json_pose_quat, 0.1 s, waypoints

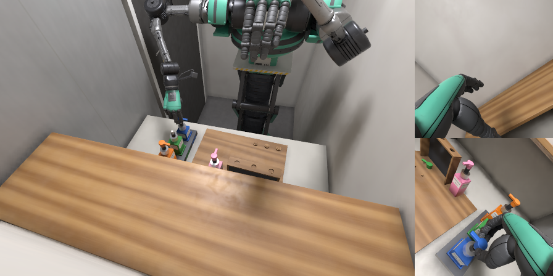R 391 -316 166, -2 1 -100, 96 28 -2, 17, tips 15 31 124, 24 62 124, 6 63 125, -10 43 57, -22 41 52. L 581 2 625, 50 0 -87, -87 0 -50, 96, tips 15 12 123, 21 -106 124, 4 -106 125, -13 -107 122, -28 -104 102. Base. Camera 980 46 855, -57 -23 -78, -28 96 -8
{"right": {"position": [0.391, -0.316, 0.166], "rotation": [0.010, -0.599, -0.801, 0.003], "gripper": 0.017, "thumb": [0.015, 0.031, 0.124], "index": [0.024, 0.062, 0.124], "middle": [0.006, 0.063, 0.125], "ring": [-0.010, 0.043, 0.057], "little": [-0.022, 0.041, 0.052]}, "left": {"position": [0.581, 0.002, 0.625], "rotation": [0.182, -0.685, 0.682, -0.181], "gripper": 0.096, "thumb": [0.015, 0.012, 0.123], "index": [0.021, -0.106, 0.124], "middle": [0.004, -0.106, 0.125], "ring": [-0.013, -0.107, 0.122], "little": [-0.028, -0.104, 0.102]}, "base": [0.000, 0.000, 0.000]}

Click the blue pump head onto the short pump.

{"right": {"position": [0.391, -0.317, 0.157], "rotation": [0.013, -0.603, -0.798, 0.006], "gripper": 0.002, "thumb": [0.019, 0.064, 0.110], "index": [0.022, 0.048, 0.119], "middle": [0.005, 0.047, 0.118]}, "left": {"position": [0.583, 0.002, 0.624], "rotation": [0.180, -0.685, 0.683, -0.180]}, "base": [0.000, 0.000, -0.001]}
